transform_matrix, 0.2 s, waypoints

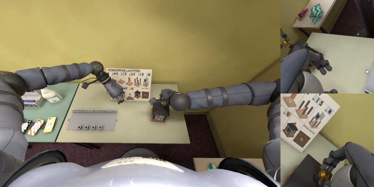R 428 -121 204, 0 1 -100, 100 5 0, 14, tips 14 29 124, 24 58 125, 7 59 125, -10 42 57, -22 42 51. L 452 165 177, 1 -1 -100, 56 83 0, 39, tips 15 -20 124, 24 -74 126, 6 -74 125, -10 -40 66, -21 -39 59. Base. Camera 119 3 758, 55 2 -83, 4 -100 0
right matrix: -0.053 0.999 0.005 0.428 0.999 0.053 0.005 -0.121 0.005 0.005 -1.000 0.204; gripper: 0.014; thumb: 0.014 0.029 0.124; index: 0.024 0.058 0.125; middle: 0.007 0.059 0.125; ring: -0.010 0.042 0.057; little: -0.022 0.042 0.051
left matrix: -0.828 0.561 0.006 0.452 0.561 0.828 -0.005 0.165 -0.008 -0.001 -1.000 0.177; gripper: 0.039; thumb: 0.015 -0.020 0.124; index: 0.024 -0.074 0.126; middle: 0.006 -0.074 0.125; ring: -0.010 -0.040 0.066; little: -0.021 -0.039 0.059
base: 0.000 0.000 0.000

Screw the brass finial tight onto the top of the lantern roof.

right matrix: 0.002 1.000 -0.001 0.429 1.000 -0.002 0.004 -0.121 0.004 -0.001 -1.000 0.201; gripper: 0.001; thumb: 0.017 0.050 0.118; index: 0.022 0.049 0.122; middle: 0.006 0.050 0.121; little: -0.021 0.041 0.051
left matrix: -0.828 0.561 0.005 0.452 0.561 0.828 -0.005 0.165 -0.007 -0.001 -1.000 0.176
